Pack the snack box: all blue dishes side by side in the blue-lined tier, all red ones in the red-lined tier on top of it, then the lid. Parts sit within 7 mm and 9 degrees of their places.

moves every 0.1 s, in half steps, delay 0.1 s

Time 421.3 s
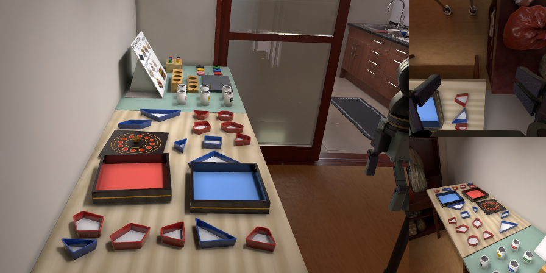C525 R598600410500600500504500400120e680565383

hold
R489500499
R473500501
R446500501500496500500
R420500502502488501500e418494486
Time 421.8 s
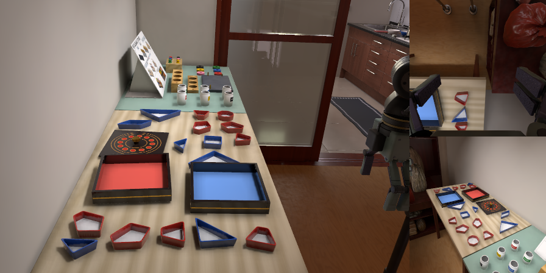C525 R592600410500600500505500400120e674563382

R400500501502482501500e397502484
R389502501502478501500e392494494
R385500501504474502500e395490503
R386498502503472504500e393510502
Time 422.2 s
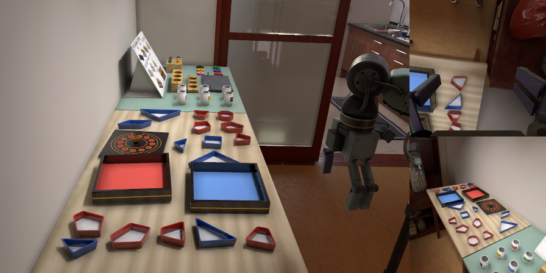C525 R569600410500600503521503402120e651562381

R385500501503472504500e393514507
R382502502503474504500
R384502503501474503500
R384500503501472503500
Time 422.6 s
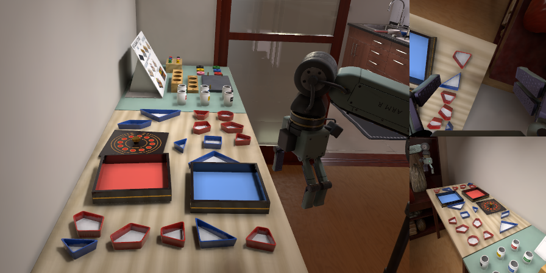C525 R547600411499600505537505407120e634564383

R385500501502472505500
R387500500502472505500
R385500501502472505500
R385502501502474505500
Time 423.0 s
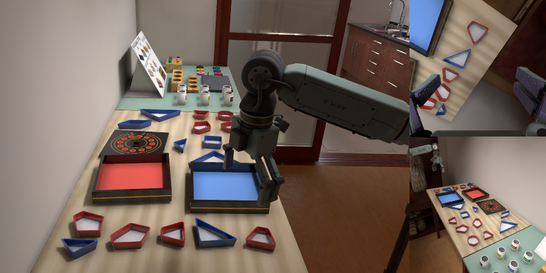C525 R519600412497600507558508419120e607564395

R389502501500476504500
R394500501500480504500
R413500501500488504500
R436500501498494504500
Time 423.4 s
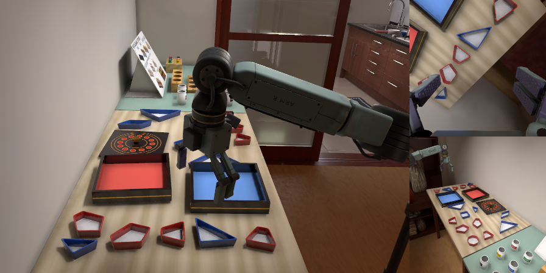C525 R498600412494600508568510427120e587567414

R463500498
hold
R496500498
hold
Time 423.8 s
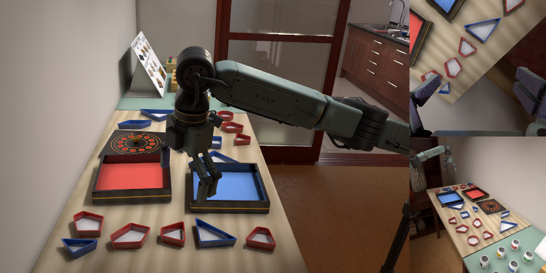C525 R493600412493600507569510428120e582568422

hold
B504500500
B514500500
R498502499 B528500500
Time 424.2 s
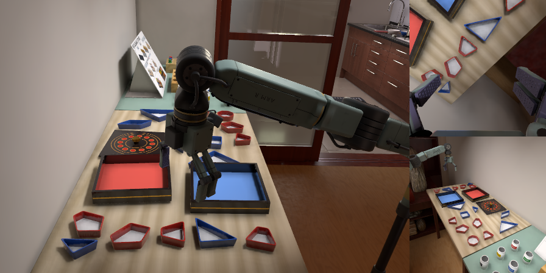C525 R492599412493600507569510428120e582568422

B541499500
B551499501
B558499501
B561499500
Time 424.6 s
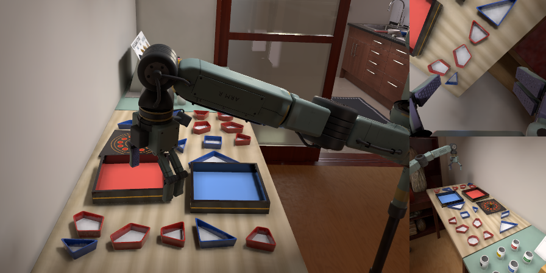C525 R474600411493600507569510428120e566568421

B562499500
B559499501
B552499501
B544499500
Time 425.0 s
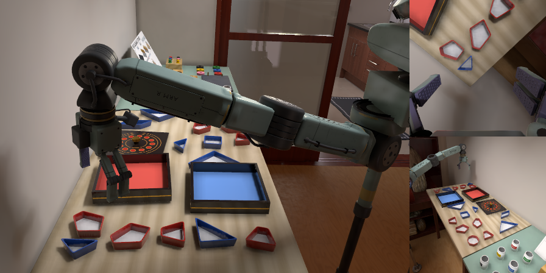C525 R447600410493600507569510428120e539568420

B532500500
B519500500
hold
hold
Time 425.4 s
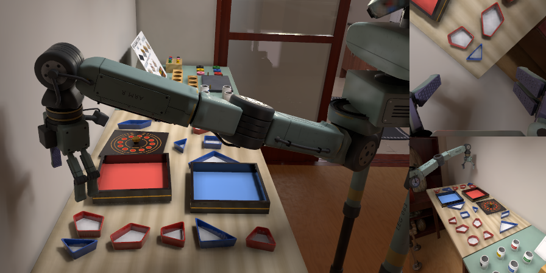C525 R435600410493600507569510428120e524568420

hold
hold
hold
hold
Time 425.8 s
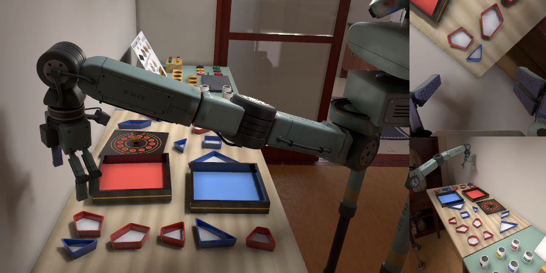C525 R436600410493600507569510428120e525568420

R499514502500500500460
R498532504500500500460
R498560504500500500460
R498580504500500500460
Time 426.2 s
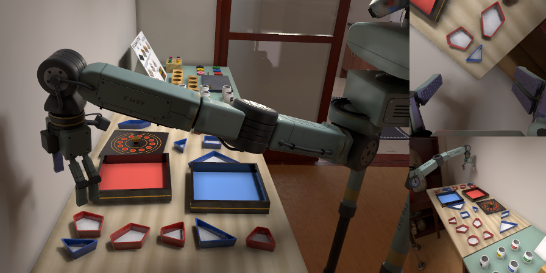C525 R435607411493600507569509428110e526571415

R499596502500500500460
R499602502502500501460
R500598500502500501460
R500590500500500500460
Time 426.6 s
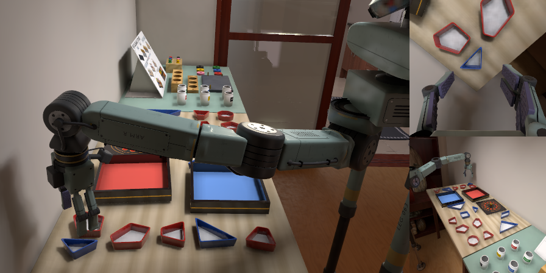C525 R435628411493600507569510428074e529580407

R500568500500500500460
R500542500500500500460
R502520501500500500462
hold
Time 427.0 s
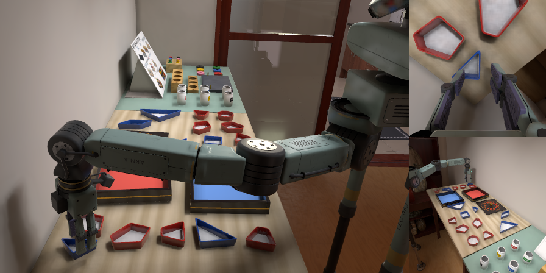C525 R435638411493600507569509428038e530585405

R500500500
hold
hold
hold
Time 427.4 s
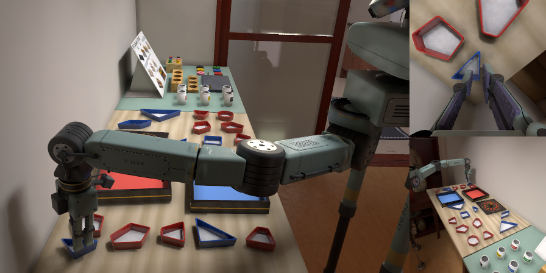C525 R435638411493600507569509428018e529585405

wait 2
R500508500502502501500
R502518501
R502528501
R500528500
R500524500
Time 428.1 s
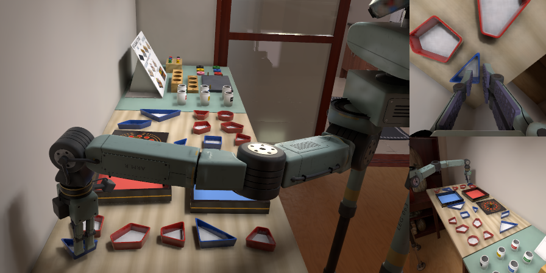C525 R436643411493599508568510428018e530588403

R500522500
hold
R500504500
hold
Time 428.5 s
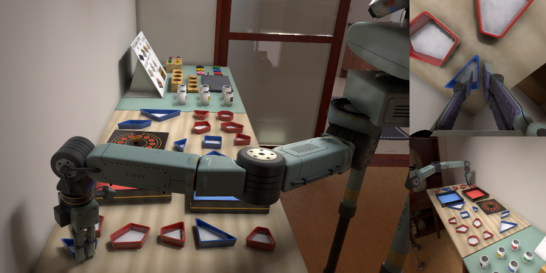C525 R436646411493599508568510428018e530589403

R500500500500500500482
hold
hold
hold
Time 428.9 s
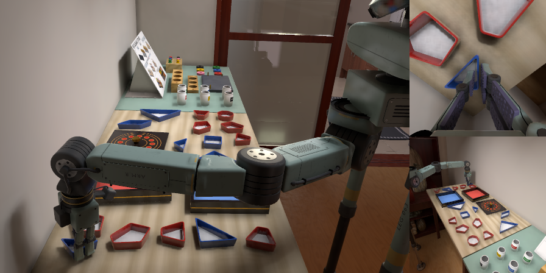C525 R436646411493599508568510428003e530589403

hold
hold
hold
hold
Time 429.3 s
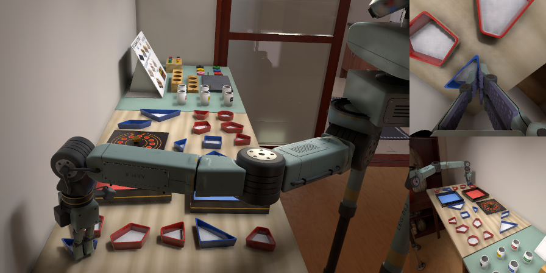C525 R436646411493599508568510428002e530589403

hold
hold
R502480501
R506458507
R525440527
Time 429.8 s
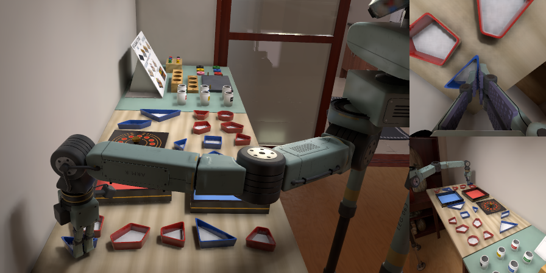C525 R436642412493599508568510428002e531587403

R544438552
R563446574500498500500
R576462587
R581480591
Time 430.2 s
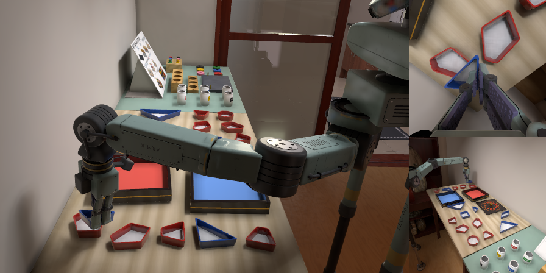C525 R448631426492599506569510428002e539579396

R582488594504498497500
R580494593
R580498593501498498500
R583500596501498498500
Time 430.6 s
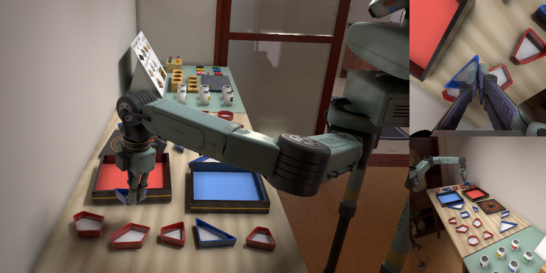C525 R466630446492599507570510429002e546575392

R582500594501498498500
R582500594501498498500e504476506
R583500596503498499500e499474513
R581500596501498498500
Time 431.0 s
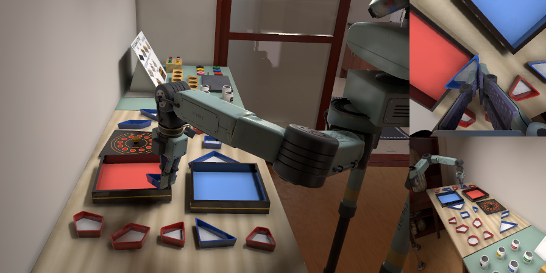C525 R484630466492599506571510430002e547570393

R583500596502498496500e475498519
R582500594501498498500e466512520
R580500593503498499500e463502531
R575504590503498499500e463488540
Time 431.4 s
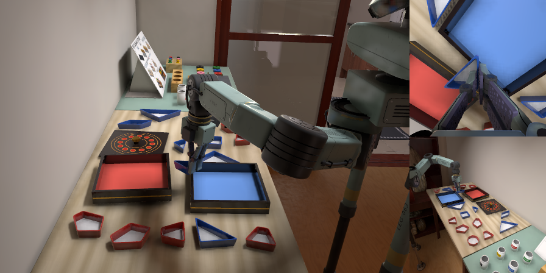C525 R501630486492599506572510432002e541569398

R571510584501498498500e455500543
R551516560e454530531
R533520538
R514516518
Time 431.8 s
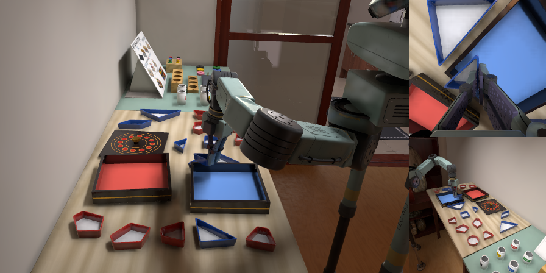C525 R512632498493600506573510432002e534570405

hold
R500500500
hold
R500500500
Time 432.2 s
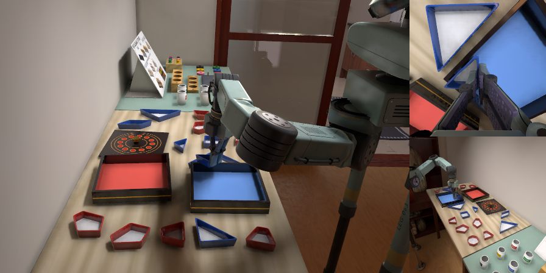C525 R514634500493600507573510432002e532572406

R500504500
R500510500
R499522502
R499530502
R500534500
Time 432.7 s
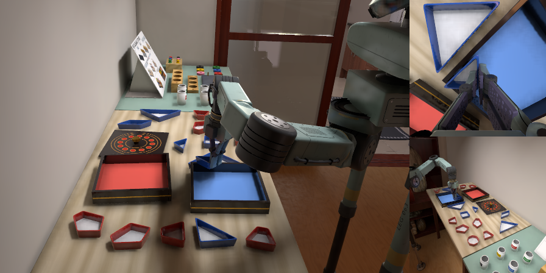C525 R513637500493600507573509432002e531573406

R501532498
R500528500
R502522501
R502510501
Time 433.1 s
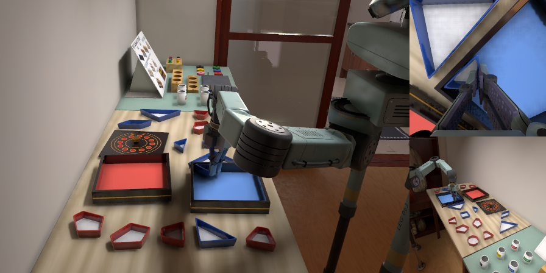C525 R513643500493600507573509432002e531576406

hold
hold
R500502500500500500512
hold
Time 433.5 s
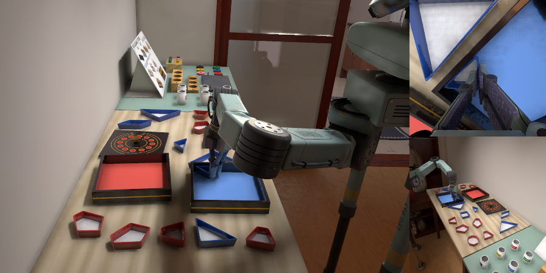C525 R514644500493600507573510432002e530576406

hold
hold
R500496500
R500486500
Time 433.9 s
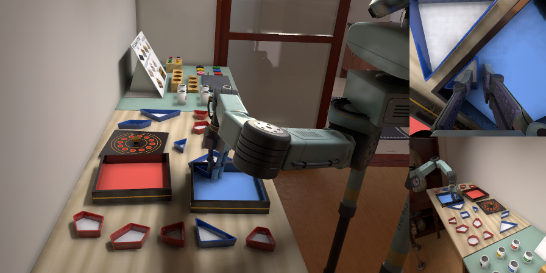C525 R514645500493600507573510432018e530576406

R498470499
R498452499
R500440500
R500446500
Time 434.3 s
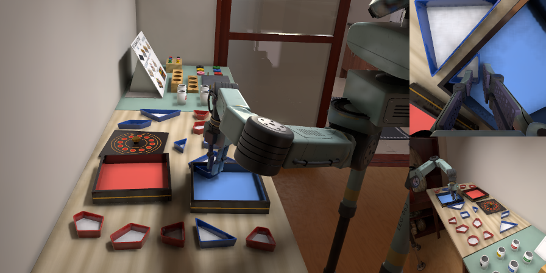C525 R513639500493600507573510432018e532574406

R500462500
R500480500
R500494500
hold
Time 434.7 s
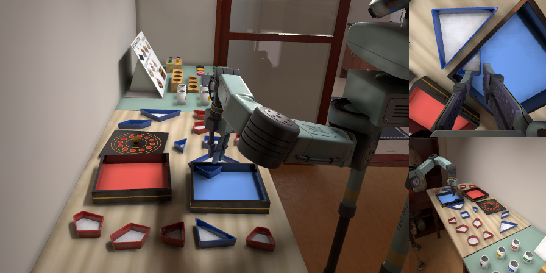C525 R514630500493600507573510432018e533570406

hold
hold
B499498500
B499494500
B500489500
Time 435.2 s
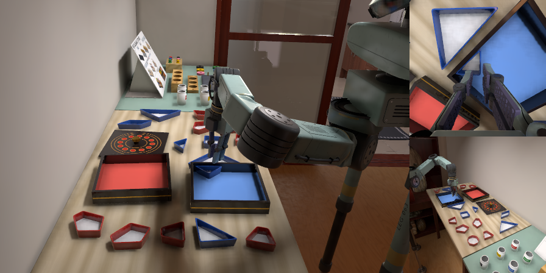C525 R514630500493600507573510432018e533570407

B500484500
B500480500
B500476501
B499473501
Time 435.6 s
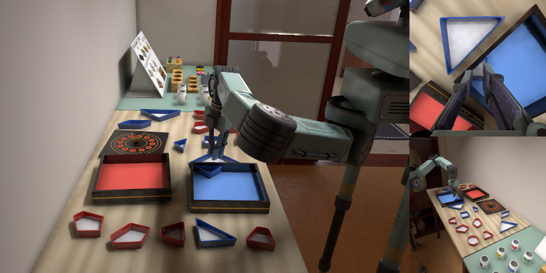C525 R513630508493600507573510432018e533570416

B499470501
B499467500
B500464500
B500461501
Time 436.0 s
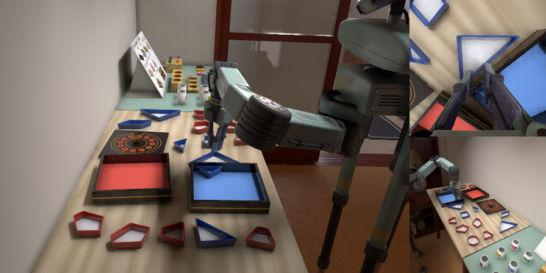C525 R513630521493600507573510433018e532570430

B499459501
B499458501
B499457500
B500456501
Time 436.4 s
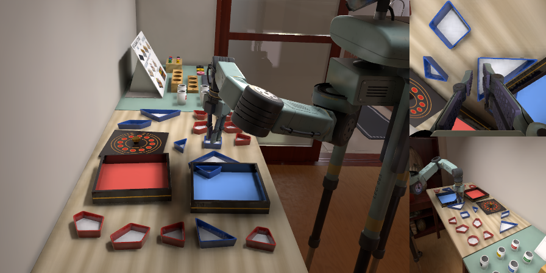C525 R512630538493600507573510433018e532570448

B500456501
B499456501
B499457500
B499459500
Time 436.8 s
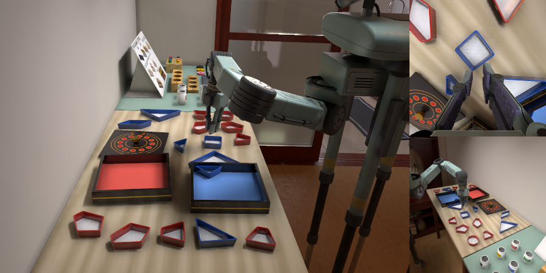C525 R512630557493600507573510433018e532570466

B499461501
B499464501
B500466501
B500469500
